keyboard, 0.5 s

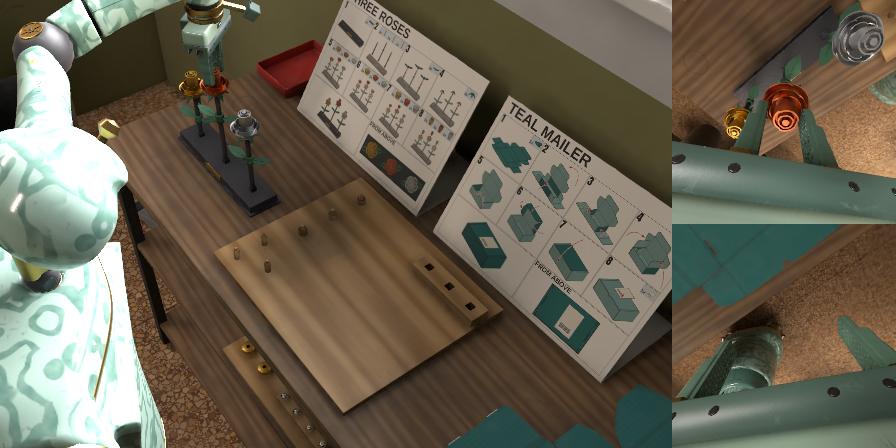R 195 901 302, 0 100 0, 27 0 -96, 110. L -235 878 1217, 0 100 1, -28 0 -96, 34. Base. Camera 1127, 0 73 68, 100 1 0

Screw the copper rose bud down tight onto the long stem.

L> d1 s1 e45 x34
